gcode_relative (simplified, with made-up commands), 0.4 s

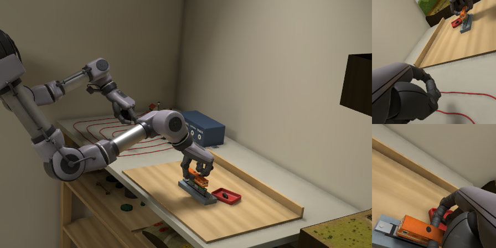R 590 -447 61, 3 -1 -100, 93 -38 4, 7, tips 15 30 108, 22 59 110, 5 45 63, -12 43 55, -28 40 51. L 623 12 81, 4 -11 -99, -52 85 -12, 0, tips 33 -78 95, 26 -110 121, 5 -40 64, -11 -37 59, -27 -36 54. Base. Camera -501 -1605 769, 63 71 -32, 77 -64 9

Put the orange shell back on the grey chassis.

T1 G91 G1 X6.6 Y0.0 Z-5.0 A0.0 B0.0 C0.0 S0.0
